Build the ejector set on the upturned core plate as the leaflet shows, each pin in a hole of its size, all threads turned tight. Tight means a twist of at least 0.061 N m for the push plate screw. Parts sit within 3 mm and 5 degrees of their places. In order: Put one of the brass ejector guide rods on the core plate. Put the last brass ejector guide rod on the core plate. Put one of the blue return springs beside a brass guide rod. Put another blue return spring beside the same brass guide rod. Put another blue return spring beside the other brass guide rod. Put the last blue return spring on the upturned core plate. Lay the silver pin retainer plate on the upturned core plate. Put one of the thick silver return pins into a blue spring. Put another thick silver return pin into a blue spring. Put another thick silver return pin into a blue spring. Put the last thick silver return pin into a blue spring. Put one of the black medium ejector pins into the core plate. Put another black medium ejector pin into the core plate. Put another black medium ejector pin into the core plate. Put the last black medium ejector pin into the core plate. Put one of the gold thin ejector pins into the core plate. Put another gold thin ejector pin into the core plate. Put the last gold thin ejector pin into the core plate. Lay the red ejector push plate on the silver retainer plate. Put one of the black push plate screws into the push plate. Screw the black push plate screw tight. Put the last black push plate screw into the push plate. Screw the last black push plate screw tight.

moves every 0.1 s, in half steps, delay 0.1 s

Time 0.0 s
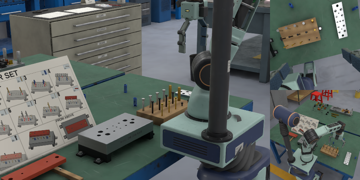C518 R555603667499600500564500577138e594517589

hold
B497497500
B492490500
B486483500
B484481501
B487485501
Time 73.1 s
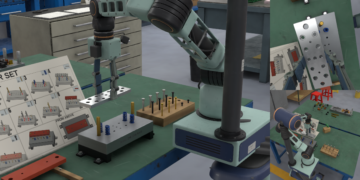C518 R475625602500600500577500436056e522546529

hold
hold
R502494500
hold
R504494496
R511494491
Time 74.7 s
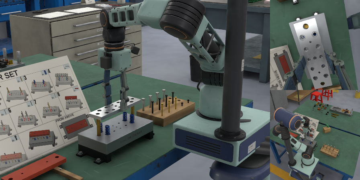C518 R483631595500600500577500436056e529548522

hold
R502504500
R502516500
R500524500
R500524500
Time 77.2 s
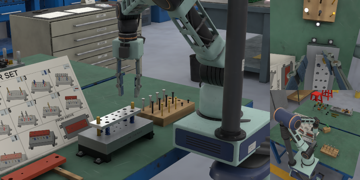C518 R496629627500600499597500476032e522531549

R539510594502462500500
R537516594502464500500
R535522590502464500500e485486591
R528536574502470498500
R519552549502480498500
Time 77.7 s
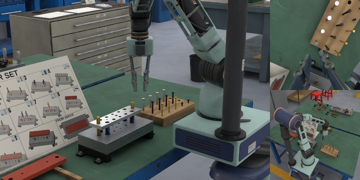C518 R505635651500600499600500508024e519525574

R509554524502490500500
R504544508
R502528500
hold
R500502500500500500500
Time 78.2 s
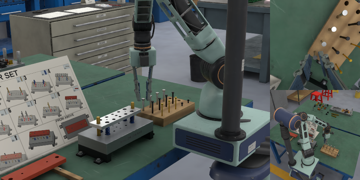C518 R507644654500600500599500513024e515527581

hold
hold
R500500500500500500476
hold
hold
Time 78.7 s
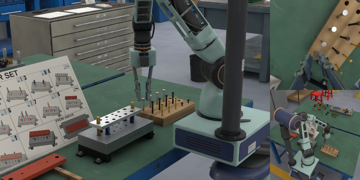C518 R507644654500600500599500513016e515527581

hold
hold
hold
R500492500
R500478500
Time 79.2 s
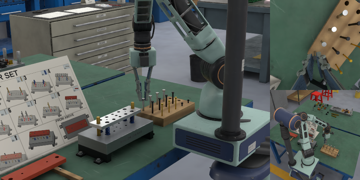C518 R507644654500600500599500513011e515527581

R498454498
R496428496e532482470
R487418479500496500500e536484454
R473428451500492500500e541486438
R460444426500490500500e538492428
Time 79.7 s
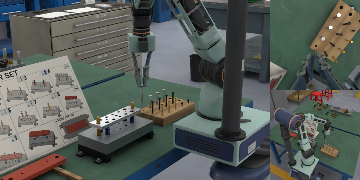C518 R504626649499600500599501516011e525522570

R453462409498488498500
R451474405498488498500
R449476403498488500500
R449476403498488500500
R449478403498488500500
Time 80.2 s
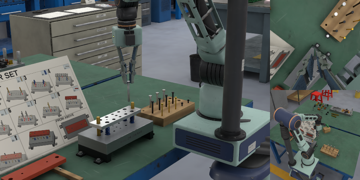C518 R491618624500600501596500527011e533524550

R447478403498486500500
R449476405498486500500
R449476403498488502500e520518455
R447476403498488502500e518520459
R453482411498488500500
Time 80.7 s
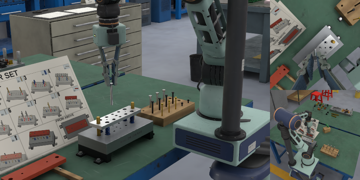C518 R477611597500600501592500538011e539529537

R462494428498490500500
R473508451498492500500
R485522475
R494522494
R500510500
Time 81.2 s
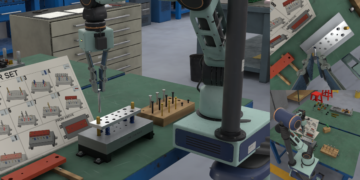C518 R470613586501600500590499543011e539532533

R500502500500500502500
hold
hold
R500510500
R500522500
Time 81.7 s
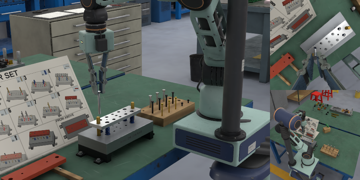C518 R470615586500600500590500543011e539532533

R500528500
R500526500
R500522500
R500518500
R500514500
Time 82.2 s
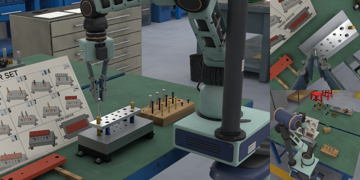C518 R470621586500600500590500543011e538533533

R500510500
R500506500
hold
hold
hold
R500514500
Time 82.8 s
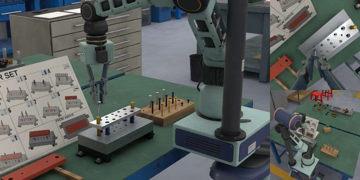C518 R470623586500600500590500543011e537533533

R500530500e486512493
R498546500
R500556500
R500550500
R500534500
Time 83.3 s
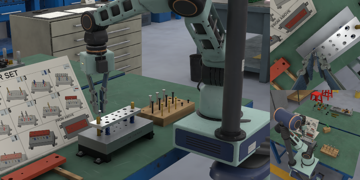C518 R470634586500600500590500543011e533536532

R500516500
hold
hold
R500500500500500500510
hold
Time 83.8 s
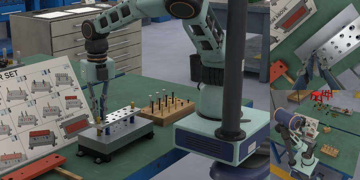C518 R470637586500600500590500543012e532537531

hold
hold
R500498500
R500490500
R502476504
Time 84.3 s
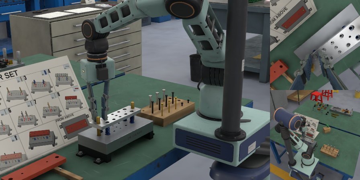C518 R470636586500600500590500543021e532536532

R511462521
R524458541e509482516
R539474566e501480526
R546496580500500500503e490478536
R549508589e484478543
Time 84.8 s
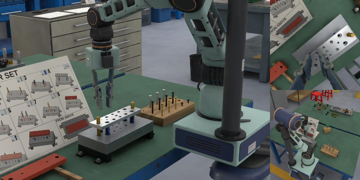C518 R477628597499600500590501543021e534531538

R551508589
R551508589
R549508589
R551508589
R552508587502500498500e475490557
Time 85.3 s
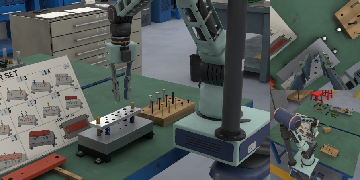C518 R490631621499600499590501543024e529524554

R551508589e473494561
R549508589
R550508587
R550508587
R550512587e474504573
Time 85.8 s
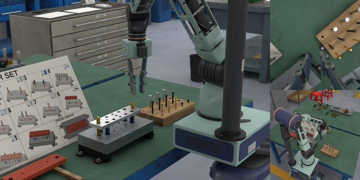C518 R504633645499600499590501543024e524522573

R548518583e470510571
R535532562
R522546539
R511542519
R504530506500500498500
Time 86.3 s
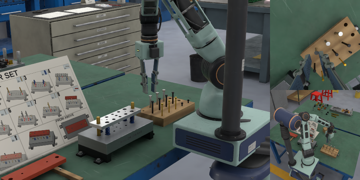C518 R514641662500600500590501543024e517525589

R500516500
R500506500
hold
hold
R500498500
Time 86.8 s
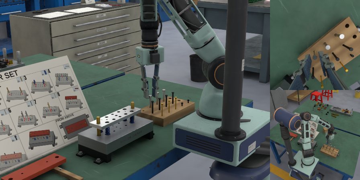C518 R514644663500600500590500543024e515526590

R500498500500500500476
hold
hold
hold
hold
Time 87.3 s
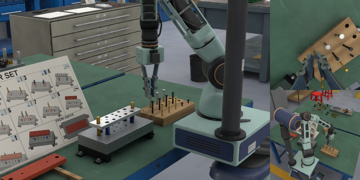C518 R514644663500600500590500543012e516526590

hold
R500496500
R500486500
R498470500
R498444498e523484473
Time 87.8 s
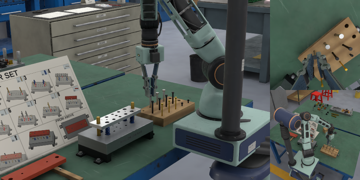C518 R514642663500600500590500543011e517525588

R496420492e534478460
R490414469500500500500e545476444
R483418445e548478428
R476438421e539490414
R471458406e527504405
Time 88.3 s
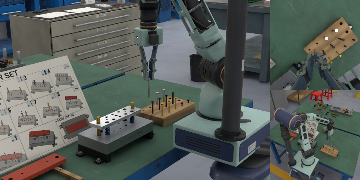C518 R511621654500600501590500543011e529520571

R469470398e519516401
R467474396498502500500e517524401
R467474398e519530403
R467474396e523536409
R469476398e526536415
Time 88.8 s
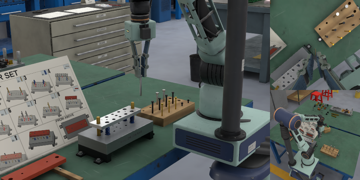C518 R503613627500600501590500543011e534527543

R471478400e530536423
R476492419e525530443
R481508439e506534454
R488520463e493526472
R495524486e493512488
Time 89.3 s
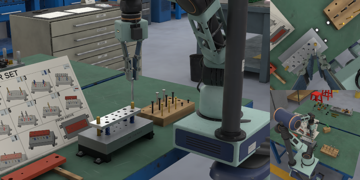C518 R496611606500600501590499543011e538536528

R500518498
hold
hold
hold
R500510500
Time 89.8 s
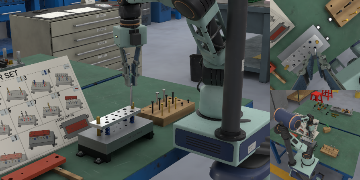C518 R496614605500600500590500543011e538537528

R500520500
R502526500
R502524500
R500520500
R498516500
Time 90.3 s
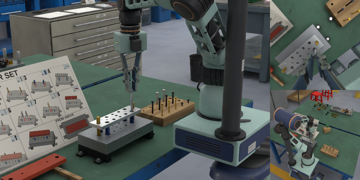C518 R496620605500600500590500543011e536537528

R500514500
R500512500
R500508500
hold
hold
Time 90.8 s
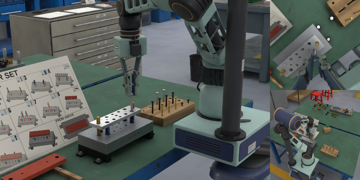C518 R496623605500600500590500543011e536538528

hold
R500512500
R500528500
R500548500
R500558500
R500550500
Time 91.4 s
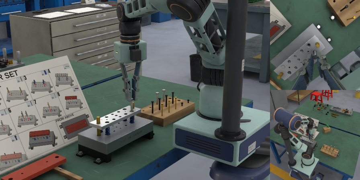C518 R496630605501600500590500543011e533538529

R498530500
R500516500
hold
hold
hold
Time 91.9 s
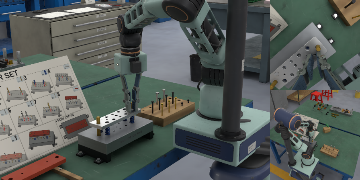C518 R496637605500600500590500543011e531538530

R498498500500498500510
hold
R500500500
hold
R500494500
R500480500
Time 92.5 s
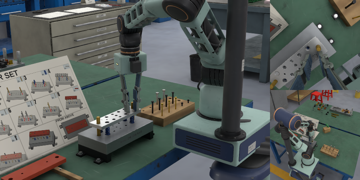C518 R496636605500600500590500543021e532538530

R504458506500498502500e512496497
R509436520500492500500
R518446547500484500500
R528480578500472500500
R537508598500464498503
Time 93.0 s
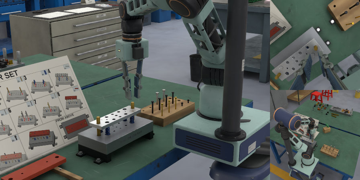C518 R499625612499600500586501552021e533532537

R539518602500462498500
R539522602500462500500
R539522604502460500500
R539522602502460500500
R537522598502462498500e493484602
